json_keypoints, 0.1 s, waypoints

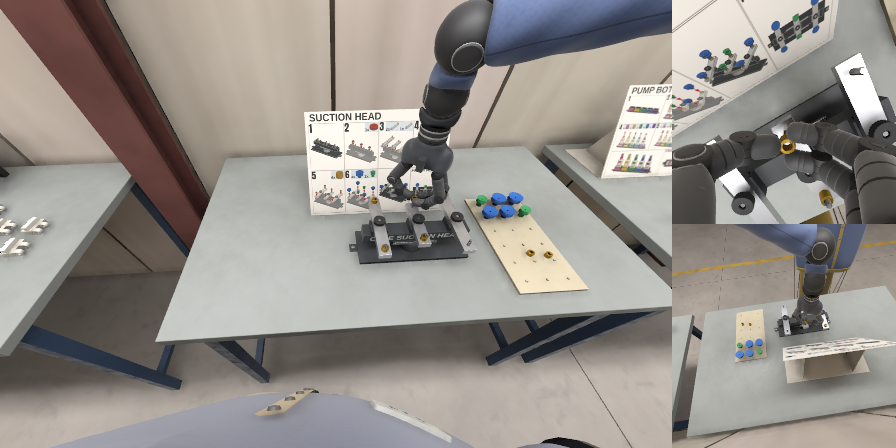R 634 -118 126, 0 -1 -100, -37 -93 1, 4, tips 0 -15 158, 15 12 160, -15 12 160. Base. Camera 133 8 577, 65 11 -76, 16 -99 0
{"arm": {"points": [634.0, -116.8, 246.5, 638.6, -106.5, 126.4, 629.9, -128.5, 126.6], "thumb": [0.0, -14.6, 157.9], "index": [15.2, 11.7, 159.8], "middle": [-15.2, 11.5, 159.9]}, "base": [0.0, 0.0, 0.000]}

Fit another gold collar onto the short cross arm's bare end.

{"arm": {"points": [634.2, -115.8, 239.5, 637.9, -107.2, 119.4, 630.1, -126.8, 119.6], "thumb": [0.0, -13.4, 157.3], "index": [15.2, 9.8, 158.8], "middle": [-15.2, 9.8, 159.1]}, "base": [-0.1, 0.0, 0.000]}
